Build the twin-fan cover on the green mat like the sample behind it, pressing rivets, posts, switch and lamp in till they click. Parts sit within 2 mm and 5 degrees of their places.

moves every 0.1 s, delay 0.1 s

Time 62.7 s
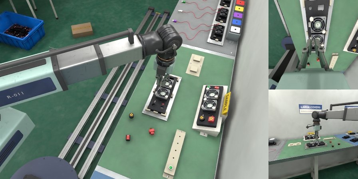C553 R530677393499600502592502462010e507621384

hold
hold
R501502501501500500500
R501504501502500501500
R501507501
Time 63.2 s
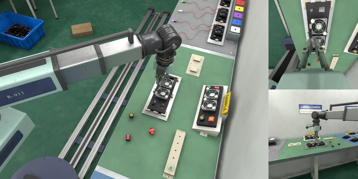C553 R530677394499600502592502462010e507621384

R500510500
R500512500
R500512499
R500512500
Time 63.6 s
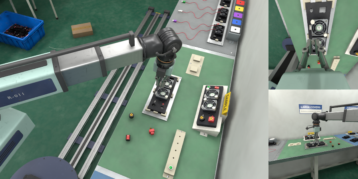C553 R530680394498600504592503462010e507623384

R500512500
R500512500
R500513500
R500513500
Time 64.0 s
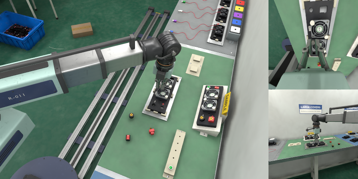C553 R530684394498600504592503462010e507627383

R500512500
R500513500
hold
hold
hold
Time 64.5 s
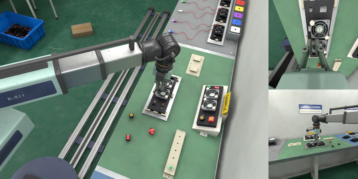C553 R530685394499600504592503462010e507628383

R500506500
R500502500500500500500
R500501500
R500501500500500500510
R500501500500500500506
